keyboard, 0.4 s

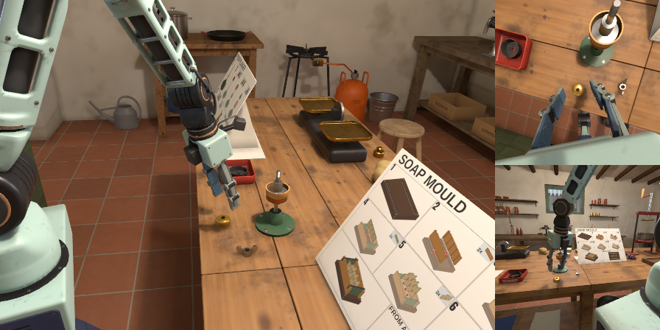R -42 490 762, 23 96 17, 62 -1 -79, 60. Camera 577, 1 47 88, 100 -3 0

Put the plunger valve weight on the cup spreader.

> a6 f30 w1 q1
